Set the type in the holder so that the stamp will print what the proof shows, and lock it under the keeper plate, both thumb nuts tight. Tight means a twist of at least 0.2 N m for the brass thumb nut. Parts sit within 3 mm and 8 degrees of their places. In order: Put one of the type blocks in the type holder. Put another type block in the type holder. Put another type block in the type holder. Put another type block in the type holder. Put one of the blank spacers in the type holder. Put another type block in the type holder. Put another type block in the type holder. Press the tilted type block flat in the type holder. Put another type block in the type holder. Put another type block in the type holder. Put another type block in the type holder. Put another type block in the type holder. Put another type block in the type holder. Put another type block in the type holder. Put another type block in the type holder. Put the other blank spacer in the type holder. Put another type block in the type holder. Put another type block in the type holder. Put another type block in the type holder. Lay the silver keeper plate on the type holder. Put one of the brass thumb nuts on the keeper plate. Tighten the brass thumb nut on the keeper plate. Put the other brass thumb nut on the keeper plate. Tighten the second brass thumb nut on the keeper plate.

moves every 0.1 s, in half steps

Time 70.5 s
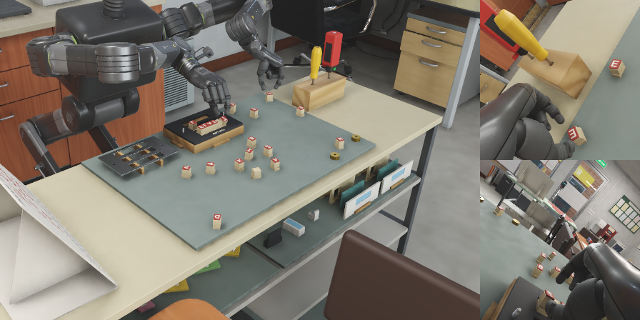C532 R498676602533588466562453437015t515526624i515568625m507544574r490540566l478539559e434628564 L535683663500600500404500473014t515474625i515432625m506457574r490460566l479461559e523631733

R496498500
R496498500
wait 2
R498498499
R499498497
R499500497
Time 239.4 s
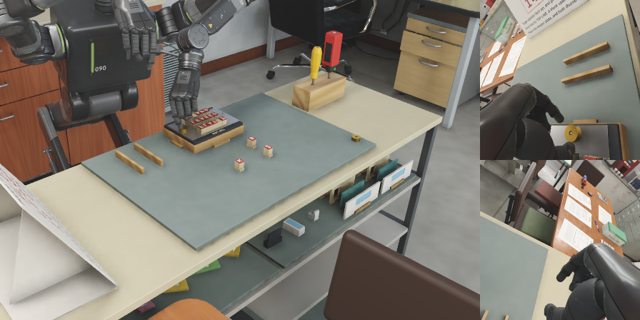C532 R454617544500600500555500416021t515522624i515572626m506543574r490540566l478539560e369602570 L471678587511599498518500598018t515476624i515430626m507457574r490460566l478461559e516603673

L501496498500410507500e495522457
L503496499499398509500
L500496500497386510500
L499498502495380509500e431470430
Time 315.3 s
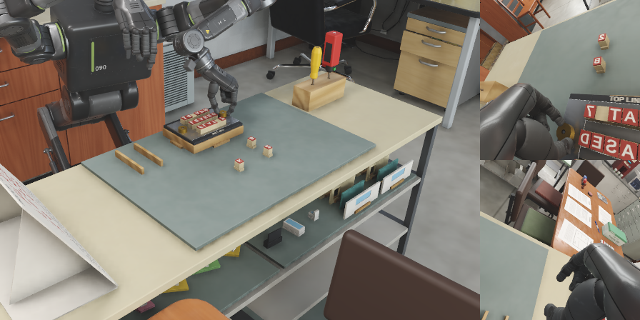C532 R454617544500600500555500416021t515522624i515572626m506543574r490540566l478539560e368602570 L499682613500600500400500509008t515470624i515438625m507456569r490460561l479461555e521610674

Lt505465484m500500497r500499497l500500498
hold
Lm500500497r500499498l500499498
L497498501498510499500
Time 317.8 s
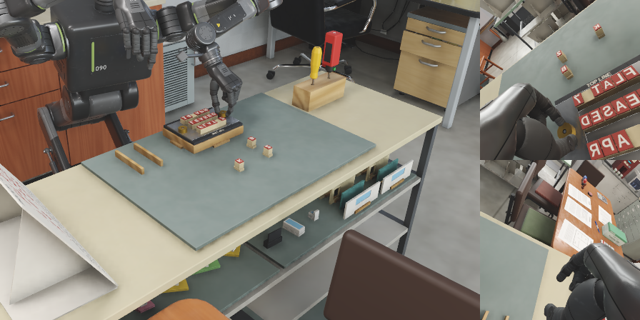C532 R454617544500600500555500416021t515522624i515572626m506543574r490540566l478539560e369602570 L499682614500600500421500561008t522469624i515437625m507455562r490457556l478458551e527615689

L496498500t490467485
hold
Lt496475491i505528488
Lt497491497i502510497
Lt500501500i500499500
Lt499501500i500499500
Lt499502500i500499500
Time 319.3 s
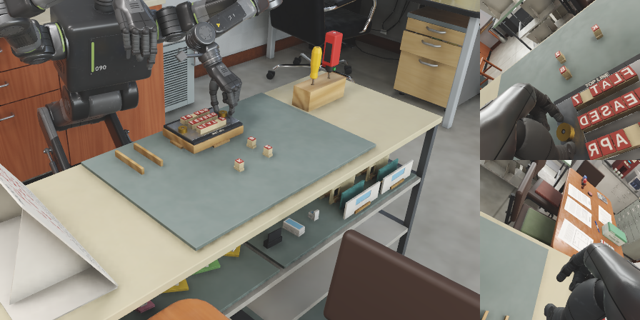C532 R454617544500600500555500416021t515522624i515572626m506543574r490540566l478539560e369602570 L498682613500600500421500562019t516476625i515429626m506456571r490460564l478460557e527615690

L499498502500498500500m500501503l501501502
L499496502500492500500m500500502r500500501
L497496501500474500500
L498498499500452500500e482478449
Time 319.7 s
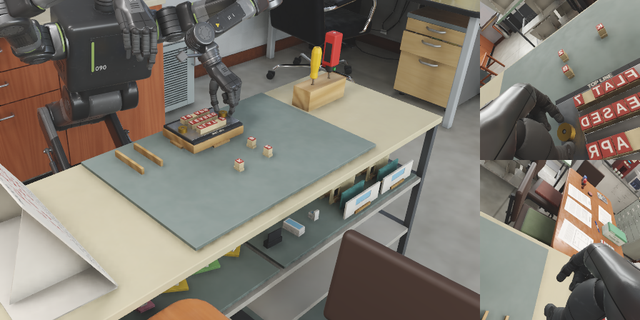C532 R454617544500600500555500416021t515522624i515572626m506543574r490540566l478539560e369602570 L499682613500600500417500555018t516476624i515430626m506457574r490460566l479461559e526615688

L497500501500438500500
L497500501501438498500
L497500501501458498500
hold
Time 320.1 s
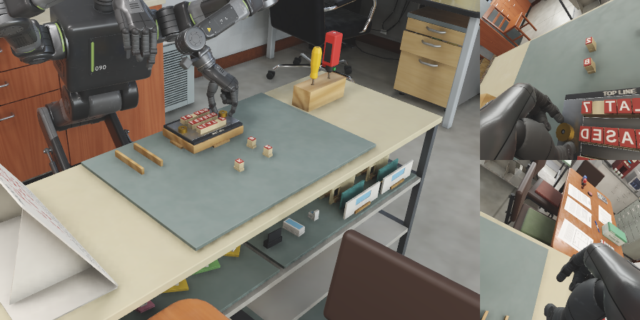C532 R454618544500600500555500416021t515522624i515572626m506543574r490540566l478539560e368602570 L498682613500600500402500520018t516476624i515430625m506456574r490460566l479461559e522611676

hold
hold
L498500503t500496500i500505500
L498498503500502500500
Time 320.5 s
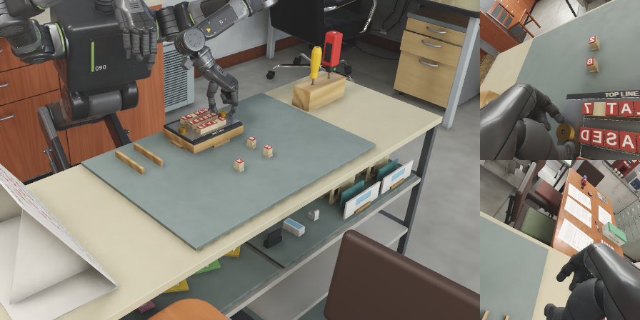C532 R454617544500600500555500416021t515522624i515572626m506543574r490540566l478539560e368602570 L498682613500600500402500519017t516476624i515431626m506456574r490460566l479461559e522611676

Lt499496500i500506500
L498498503499502502500t499496500i500506500
L499498502500504500500i501506500
L499500502500504500500t500501500i500503499
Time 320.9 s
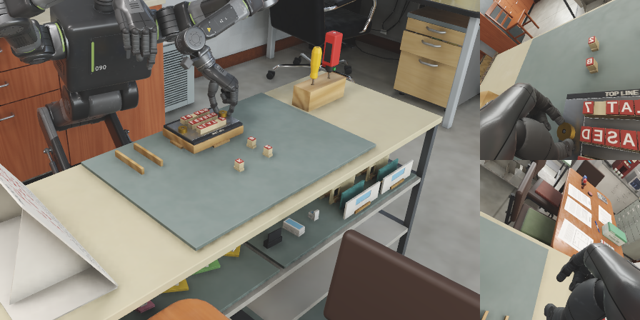C532 R454618544500600500555500416021t515522624i515572626m506543574r490540566l478539560e368602570 L498682613500600500402500521011t515472624i515435626m506456574r490460566l479461559e522611677

L499500502500504500500t501488496i502515495m500500499r500500499l500500499
Lt503474490i505527488m500500497r500500497l500500498
L497498501500504500500t504465485i507535483l501500497
L497498501500504500500m500500497r500500497
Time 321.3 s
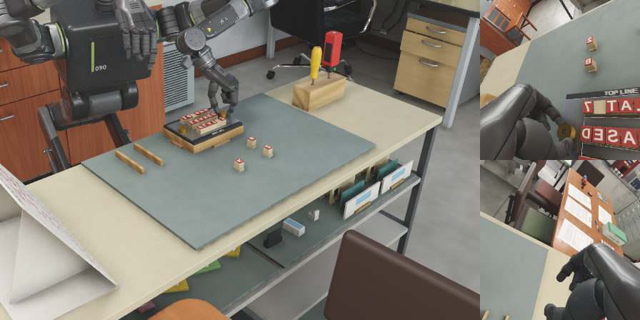C532 R454618544500600500555500416021t515522624i515572626m506543574r490540566l478539560e368602570 L499682614500600500403500523008t515470624i515437625m507456572r490460564l479461557e522612677

Lm500500497r500500497l501499497
Lm500500497r500500497
Lm500500497r500500497l500500498
Lm500500497r500500497l500500498
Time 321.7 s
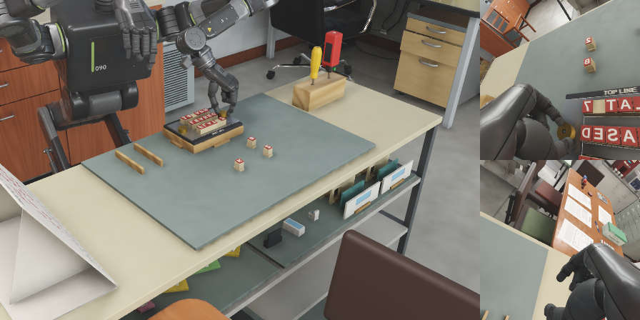C532 R454617544500600500555500416021t515522624i515572626m506543574r490540566l478539560e368602570 L499682614500600500403500524008t515470624i515437625m507456569r490460560l479460554e523612678

hold
L497498501500510500500i507534483m500500497r500499497l500499498
L497498501500526500500e509502524
L499498502500540500500m500500497l500499499
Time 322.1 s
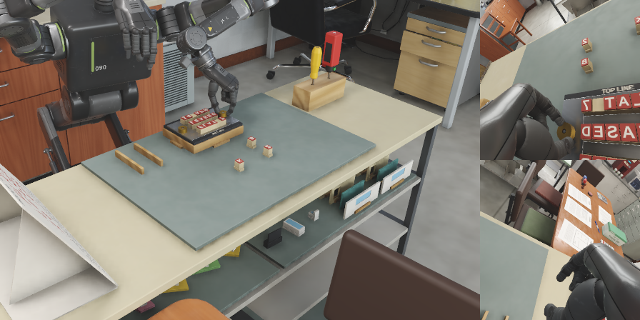C532 R454618544500600500555500416021t515522624i515572626m506543574r490540566l478539560e368602570 L499682614500600500405500531008t516470624i515437625m507456565r490459557l479460552e523612680

L497498501500546500500m500499498r499499499l500499499
L498498499500536500500
L497498498499520502500
L497498498t497467485r500498499l500499500
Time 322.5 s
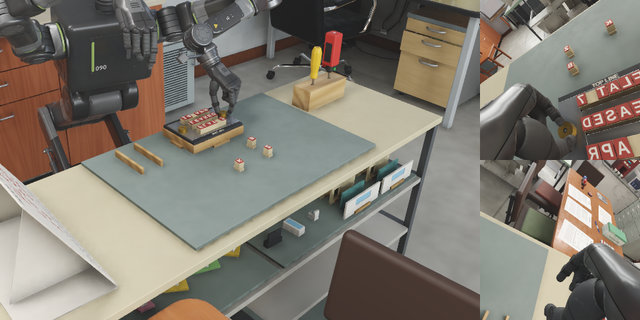C532 R454617545500600500555500416021t515522624i515572626m506543574r490540566l478539560e369602570 L499682614500600500415500552008t521469624i515437625m507455563r490458556l478459551e526614687

hold
Lt495467485
L497498498498504499500
L497498498498520499500
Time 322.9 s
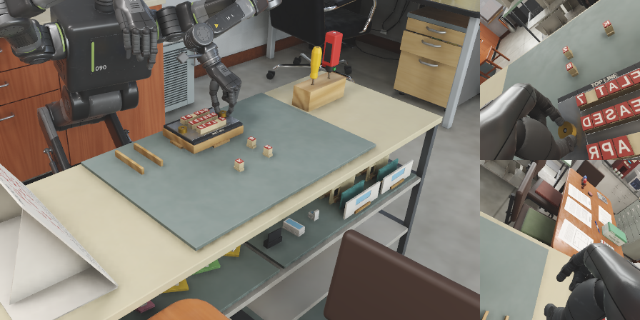C532 R454617544500600500555500416021t515522624i515572626m506543574r490540566l478539560e369602570 L499682614500600500416500554008t521469624i515437625m507455563r490457556l478458551e526614687

L497498498500536500500e510512534
L497498498500530500500t494467485i507535482
hold
hold
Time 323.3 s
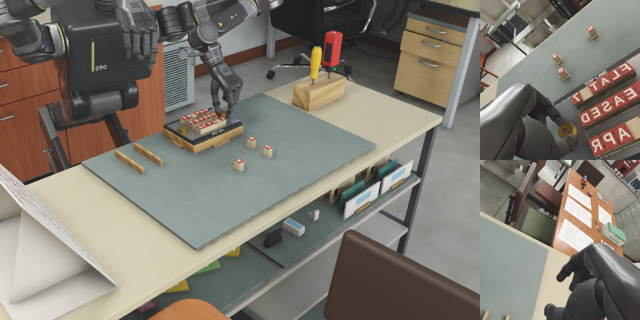C532 R454617544500600500555500416021t515522624i515572626m506543574r490540566l478539560e369602570 L499682614500600500425500566008t523469624i515437625m507455563r490457556l478458551e527616692

Lt491467485
hold
L497498501500500500500
Lt490467485
hold
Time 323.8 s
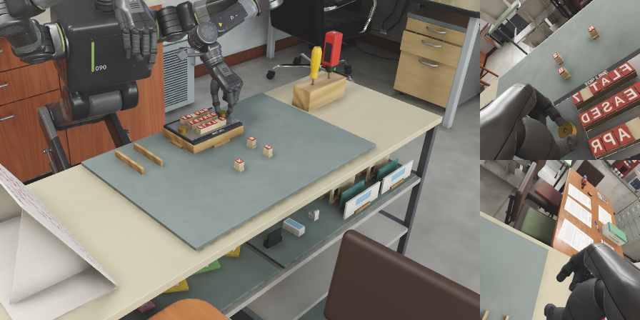C532 R454618544500600500555500416021t515522624i515572626m506543574r490540566l478539560e369602570 L499682614500600500425500566008t523469624i515437625m507455563r490457556l478458551e527616692

Lt489467485i507536482
L497498501500500500500
hold
Lt488467485i507536481
hold
Lt491476491i505527489
L496498500500504500500t497493498i502508498
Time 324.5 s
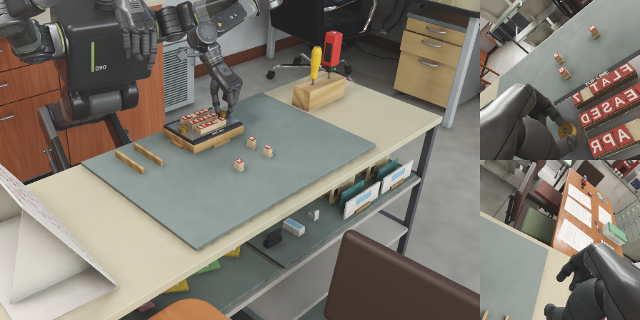C532 R454617544500600500555500416021t515522624i515572626m506543574r490540566l478539560e369602570 L499682614500600500424500565008t522469624i515437625m507455563r490457556l478458551e527616691

L495498497t500501500i500499500
L495496497499504502500t500501500i500499500
L496492500499500502500t500502500i500499500
L497478501500494500500t500502500i500499500
